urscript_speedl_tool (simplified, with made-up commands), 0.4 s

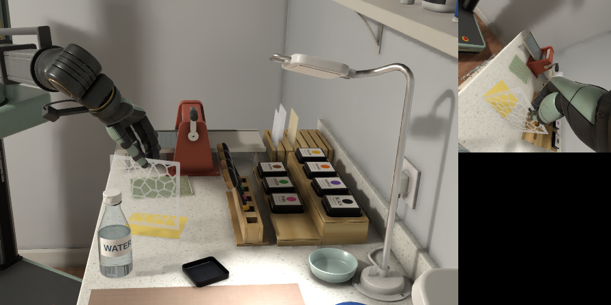R -155 420 1012, 47 87 -12, 13 7 99, 0, tips 15 42 124, 21 53 125, 4 53 125, -12 48 122. Camera 593, 1 37 93, 100 -2 0

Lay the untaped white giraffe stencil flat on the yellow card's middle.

speedl(in_tool([0.009, -0.002, 0.013, 0.00, 0.00, 0.00]), a=5)
rq_move(255)
set_thumb([0.000, 0.000, 0.000])
set_index([0.000, 0.000, 0.000])
set_middle([0.000, 0.000, 0.000])
set_ring([0.000, 0.000, 0.000])
